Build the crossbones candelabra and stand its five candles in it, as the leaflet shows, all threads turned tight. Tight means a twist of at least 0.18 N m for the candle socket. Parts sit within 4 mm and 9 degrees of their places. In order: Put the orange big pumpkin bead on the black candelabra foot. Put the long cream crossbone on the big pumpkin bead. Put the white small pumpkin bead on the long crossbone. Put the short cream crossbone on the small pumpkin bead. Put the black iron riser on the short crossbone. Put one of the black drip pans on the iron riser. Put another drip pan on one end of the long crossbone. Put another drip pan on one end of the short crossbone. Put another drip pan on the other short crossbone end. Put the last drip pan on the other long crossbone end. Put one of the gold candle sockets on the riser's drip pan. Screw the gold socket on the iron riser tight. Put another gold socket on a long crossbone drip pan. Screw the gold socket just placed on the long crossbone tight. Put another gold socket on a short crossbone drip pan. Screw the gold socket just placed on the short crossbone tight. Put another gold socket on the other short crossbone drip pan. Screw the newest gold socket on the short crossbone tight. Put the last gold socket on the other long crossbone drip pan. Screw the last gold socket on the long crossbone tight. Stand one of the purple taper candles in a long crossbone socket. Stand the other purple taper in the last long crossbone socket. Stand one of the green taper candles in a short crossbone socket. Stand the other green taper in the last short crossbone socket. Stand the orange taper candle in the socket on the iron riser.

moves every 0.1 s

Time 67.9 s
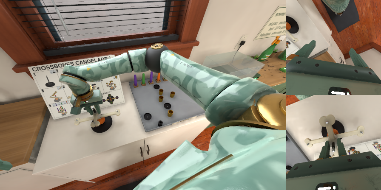C547 R443616324500600500403500475024e514550335 L413580250500600500455500411110e374539190 E463548

hold
R500502500
hold
R501502500500501501518
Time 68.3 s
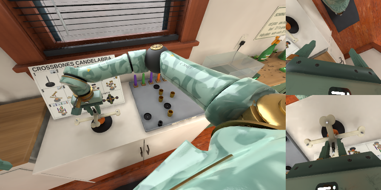C547 R443616324500600500403500475024e513550335 L413580250500600500455500411110e374540191 E463548

hold
R500500500500500500500
hold
R500498499
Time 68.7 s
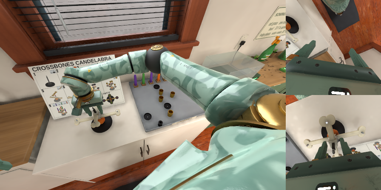C547 R443617324500600501403500476042e514551335 L413580250500600500455500411110e374539191 E463548

R500492500
R501483500
R504469501499500500500
R508458503498500500500
